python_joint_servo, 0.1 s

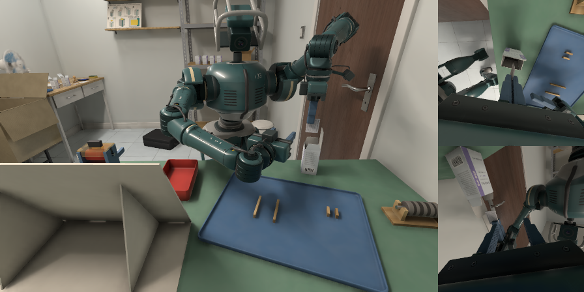R joints 84 20 -94 55 1 95 81, 466 1 156, -64 76 5, -77 -64 0, 52. L joints 139 21 -127 92 -44 79 109, 450 104 186, -1 0 -100, 85 -52 -1, 2. Torso joints 251. Base. Camera 1024 -330 424, -87 21 -44, 24 97 -3
right.servo_j([1.460, 0.341, -1.647, 0.953, 0.017, 1.659, 1.418])
right.gripper.move(0.052)
left.servo_j([2.425, 0.361, -2.217, 1.601, -0.770, 1.374, 1.901])
left.gripper.move(0.002)
torso.move(0.251)
base.move(0.000, 0.000, 0.000)

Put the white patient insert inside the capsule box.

right.servo_j([1.459, 0.344, -1.648, 0.957, 0.017, 1.658, 1.417])
left.servo_j([2.419, 0.376, -2.213, 1.605, -0.786, 1.375, 1.922])
left.gripper.move(0.004)
